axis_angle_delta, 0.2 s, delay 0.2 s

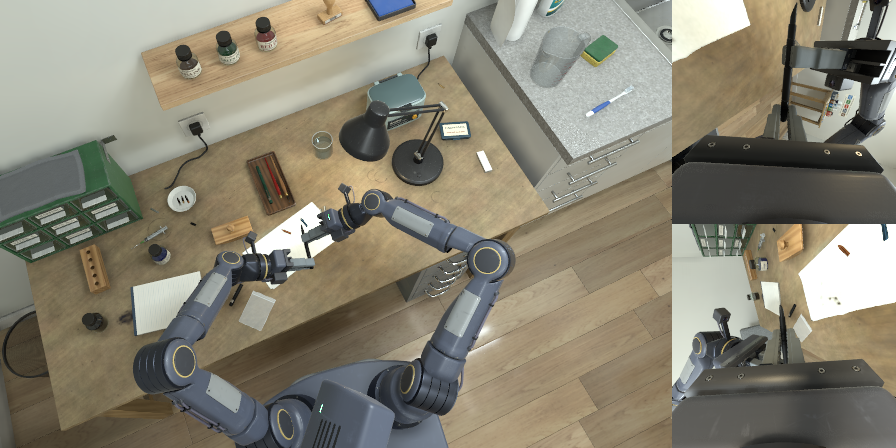R 512 -9 168, -1 86 -50, 0 -50 -86, 9. L 441 6 167, 0 -86 -50, 0 -50 86, 10. Base. Camera 27 13 1416, 37 -8 -92, -25 -97 -2

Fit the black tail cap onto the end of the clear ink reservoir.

right position: -0.3 0.1 0.0; rotation: 0.08 0.50 0.86 0.7; gripper: 0.0
left position: -0.5 0.1 0.0; rotation: 0.02 -0.45 0.90 0.6; gripper: 0.0
base: 0.0 0.0 0.0
